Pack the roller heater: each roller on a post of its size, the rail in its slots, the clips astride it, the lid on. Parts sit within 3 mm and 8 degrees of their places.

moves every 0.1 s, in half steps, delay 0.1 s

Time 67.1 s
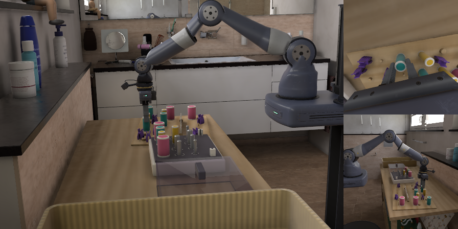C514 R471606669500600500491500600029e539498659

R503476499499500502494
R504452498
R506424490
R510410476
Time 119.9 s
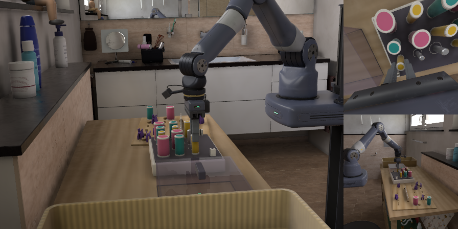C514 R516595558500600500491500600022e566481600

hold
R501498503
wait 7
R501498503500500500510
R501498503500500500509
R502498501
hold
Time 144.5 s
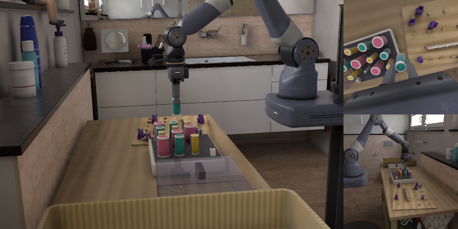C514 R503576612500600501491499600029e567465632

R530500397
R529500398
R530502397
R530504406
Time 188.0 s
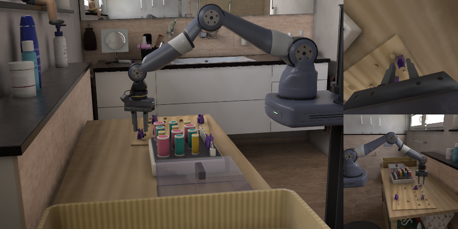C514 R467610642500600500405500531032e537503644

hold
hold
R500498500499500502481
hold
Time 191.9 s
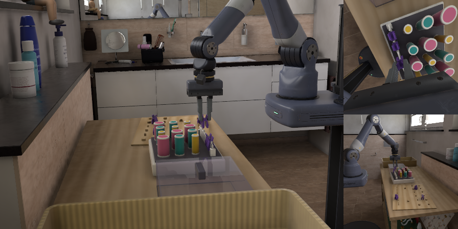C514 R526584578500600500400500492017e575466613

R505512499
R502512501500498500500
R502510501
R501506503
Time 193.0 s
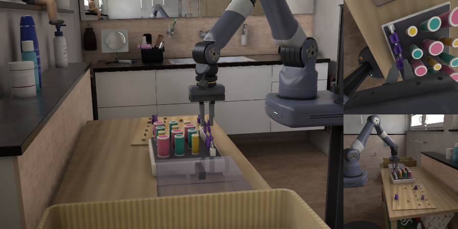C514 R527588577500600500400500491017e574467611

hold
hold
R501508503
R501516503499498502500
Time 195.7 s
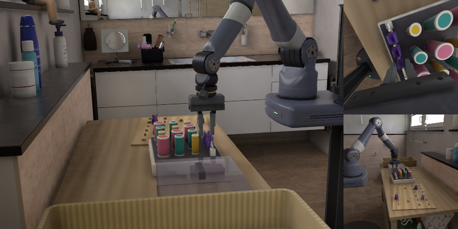C514 R527595577500600500400500490026e570471609

R487432529500484500506
R469448558500480500500
R456472583500476500500
R448488597500474500500
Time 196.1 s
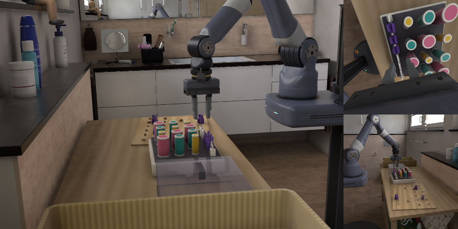C514 R522583586500600500403500478032e574465616

R448494597500474500500
R449496595500476500500
R449498595502476501500
R449498595502476501500
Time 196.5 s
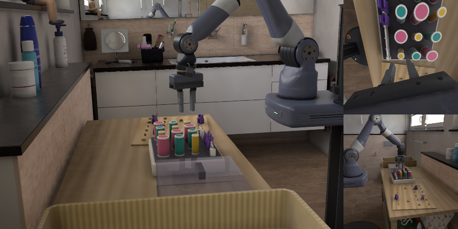C514 R510582606500600499408500460032e569465627

R446500596500476500500
R449502595500476500500
R449508595502476501500
R450512594502476501500
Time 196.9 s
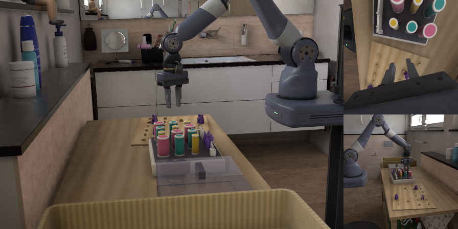C514 R499582627500600499417500444032e563468636

R448520593502476501500
R451532587500476500500
R457544582500476500500
R465556565501478503500
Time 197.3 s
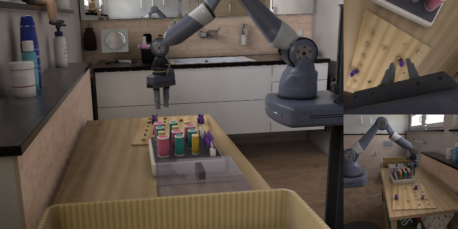C514 R487588647501600499429500430032e554475646

R476562546501480503500
R488552523502486501500
R495534509502492501500
R502520501500496500500
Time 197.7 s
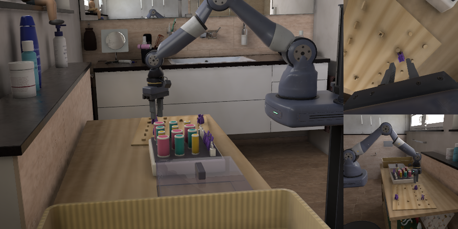C514 R482600655500600500439500421032e546485651

R503514499500498500500
R500512500499496502500
R500510500
hold
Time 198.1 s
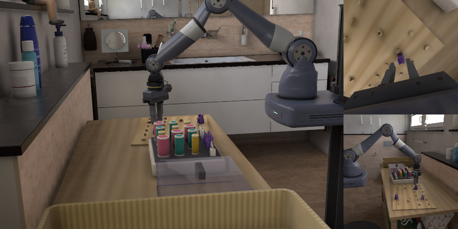C514 R482604655500600500441500419032e545487651

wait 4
R503500499
hold
R503498499
R503498499
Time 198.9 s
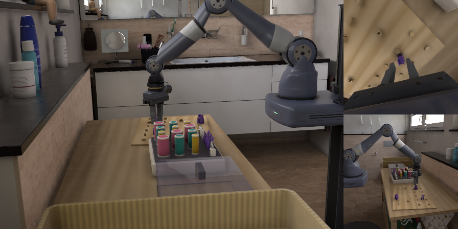C514 R483604655500600500441500419032e545488651

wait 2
R502502501
R501508503
R499510502
R499510502
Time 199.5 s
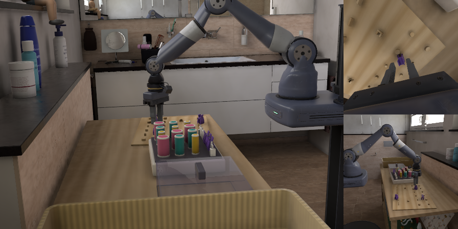C514 R483605655500600500441500419032e544488652

R500508500
R502508501
R502510501
R502510501
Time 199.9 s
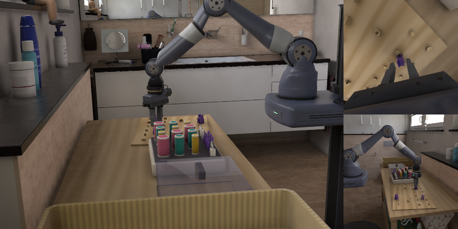C514 R482608655500600500441500419032e543490652

R503510499
R503510499
R502510501
R502506501
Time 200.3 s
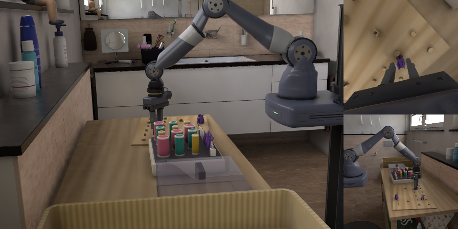C514 R482610655500600500441500419032e542491652

R502502501
hold
R502498501500500500481
hold
hold
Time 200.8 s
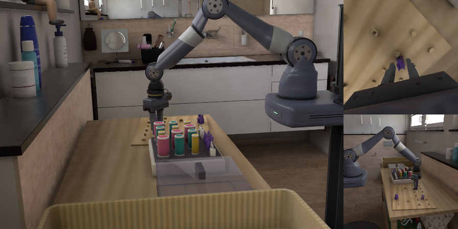C514 R482611655500600500441500419032e542492652

hold
hold
hold
hold
hold
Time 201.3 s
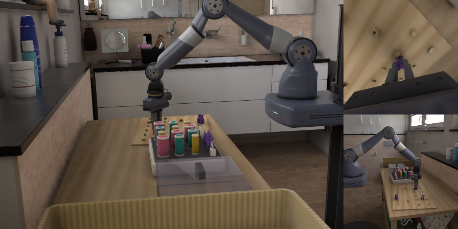C514 R482611655500600500441500419017e542492652

hold
R503500499500500500495
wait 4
R502478501
R503456499500502500500
R508428491500512500500
R515412479500522500500
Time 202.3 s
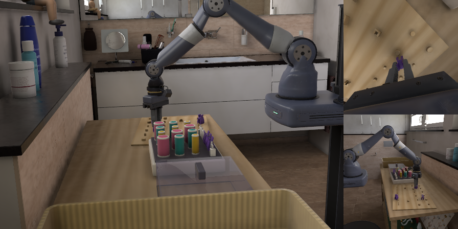C514 R482607655500600500440500420017e544489652

R527406460500526500500
R537418443500528500500
R547436428500528500500
R552454419500528500500
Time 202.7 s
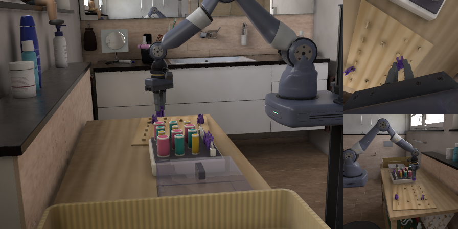C514 R488588647499600500427500432017e553476647

R556470412500528500500
R560482410498528499500
R561492408498528499500
R562496406498528499500
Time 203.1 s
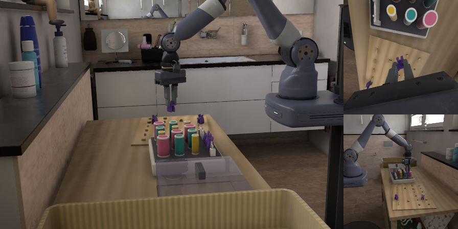C514 R499581628499600500414500449017e563467638

R558500409498528499500
R559500407498528499500
R559502412500528500500
R559504412500528500500
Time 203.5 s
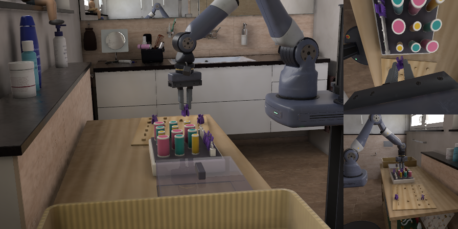C514 R512581608500600500405500468017e570464628

R556508417498526499500
R548510426498524499500
R534512448498516499500
R520512470
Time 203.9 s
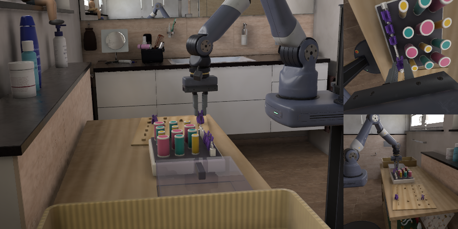C514 R523583589500600500401500487017e574463619

R509512489500502500500
R504512498
R502512501
R501510503
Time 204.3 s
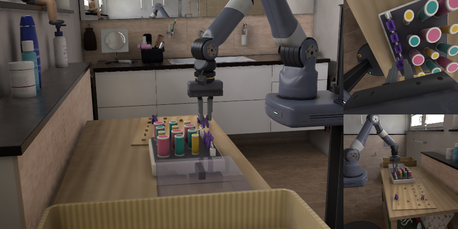C514 R526586585500600501400500491017e574465616

R501506503
hold
hold
hold
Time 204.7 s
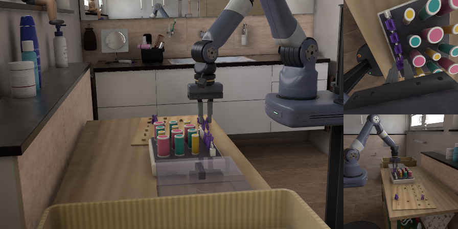C514 R526588585500600501400500491017e573465616

hold
hold
R501498503
R500498504
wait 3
R502508501
R502516501
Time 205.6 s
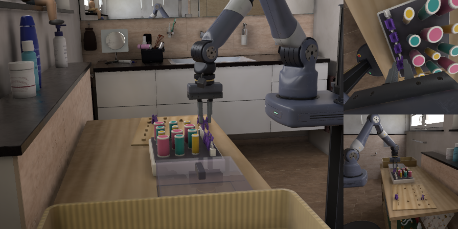C514 R526588585500600501400500490017e573465616

R501520503
R501520503
R502526501
R500528500
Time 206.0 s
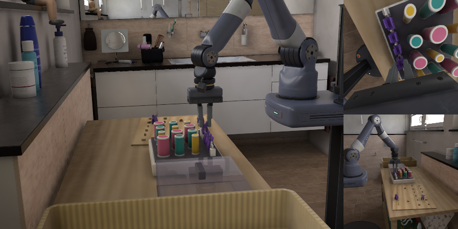C514 R526592586500600501400500490017e571467614

R502526501
R501516503497498501500
R501508503
R501502503500500500500
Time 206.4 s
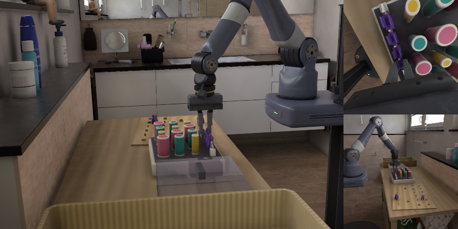C514 R526597585500600500401500490017e568470613

hold
hold
R501498503
hold
hold
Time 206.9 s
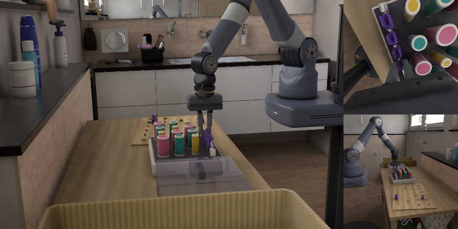C514 R526597585500600500401500490017e568470613

hold
R502498501500500500510
R502500501500500500509
hold
hold
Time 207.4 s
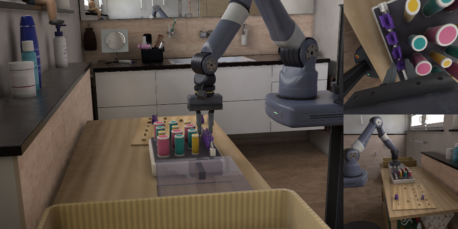C514 R526597585500600500401500490026e568470613

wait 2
R502480501
R501460503500502500500
R502438513500508500500
R502428527500514500506
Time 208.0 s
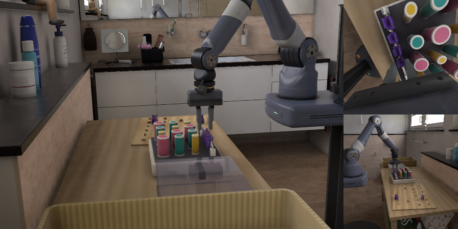C514 R526592586500600500400500491026e570468614

R504444559500516500500
R506472590500518500500
R505488606500518500500
R507496607500518500500
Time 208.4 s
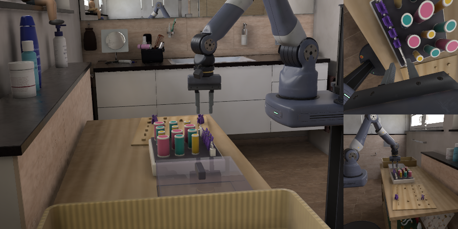C514 R526582600500600500400500504032e577460623

R506500605500520500500
R505498606500520500500
R505498606500518500500
R506500605502518501500
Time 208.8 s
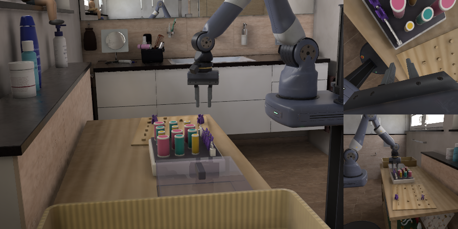C514 R527582623500600499402500518032e579457635

R505500604503520499500
R505500606503520499500
R505500606500518500500
R505502606500518500500
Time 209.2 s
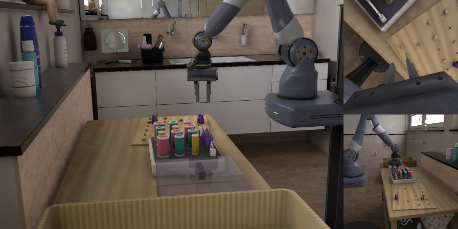C514 R528582646500600500405500532032e580456645

R505506604502518501500
R504510605503520499500
R504516605503520499500
R504522601500518500500
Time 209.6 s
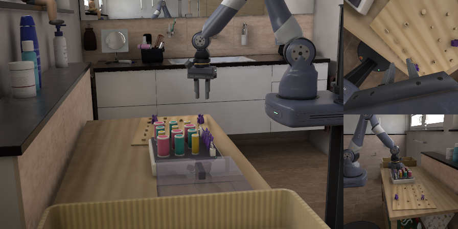C514 R529584669500600500411500546032e579457656

R505532599500520500500
R505542592502520501500
R505556573503516499500
R502562550503514499500
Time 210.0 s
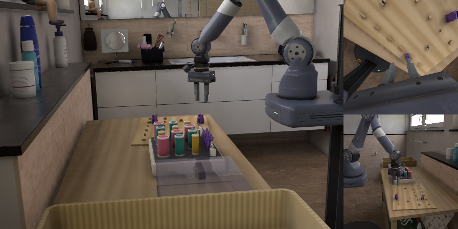C514 R530592689500600499418500558032e574462668

R501552529502512501500
R500534512500508500500
R502522501500504500500
R501516498
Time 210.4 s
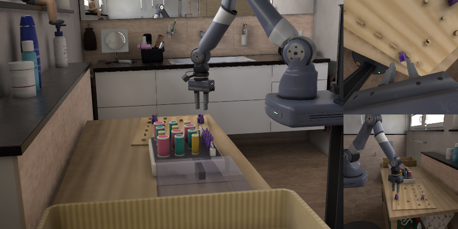C514 R530602695501600499423501564032e568469675

R501510498502502501500
R500510500
R500506500500502500500
hold
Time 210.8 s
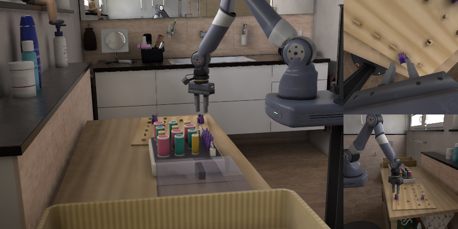C514 R530605695500600500424500565032e566471676

hold
hold
hold
R501500498
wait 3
R500502500
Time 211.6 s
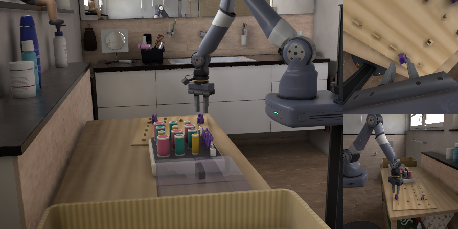C514 R530605695500600500424500565032e565471676

R499506502
R498508503
R498508503
R499510502500498500500
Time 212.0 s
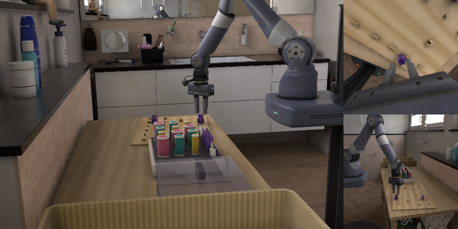C514 R530606695500600500424500565032e565472677

R502510501
R503510499
R503510499
R500512500
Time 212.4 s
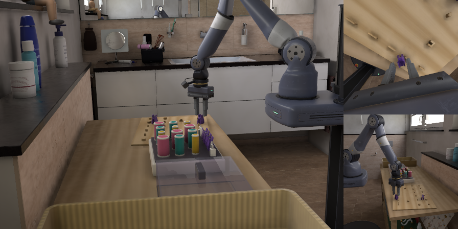C514 R530608695500600500423500564032e563474677

R500510500
R501510498
R503510499
hold
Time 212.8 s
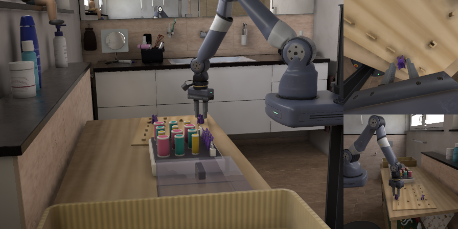C514 R530611695500600500423500564032e562475678

hold
R500500500500500500481
hold
hold
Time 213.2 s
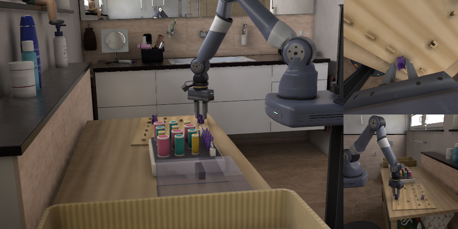C514 R530612695500600500423500564024e561476679

hold
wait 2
R501478498499500502495
R500454496499498502500
R502428482500490500500
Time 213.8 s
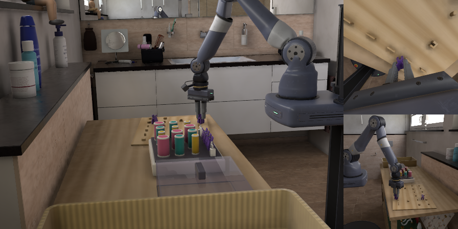C514 R529610695500600500423500564017e562475678

R500414465501482498500
R499414441500478500500
R498432419500478500500
R497450405500478500500
